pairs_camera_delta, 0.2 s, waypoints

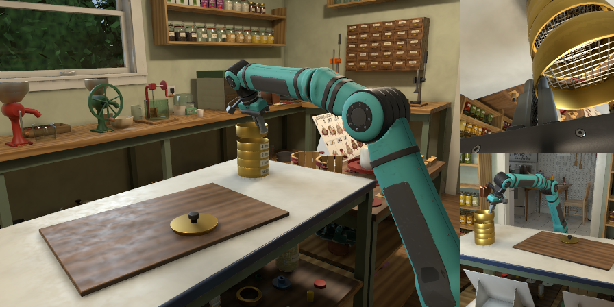R 120 -93 1375, 38 79 47, -60 -17 78, 4. Camera 1283, -4 -97 -23

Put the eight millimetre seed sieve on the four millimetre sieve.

position x=+1 y=+2 z=+3 rotation rx=+0.0 ry=+2.7 rz=+0.6 grip=-4
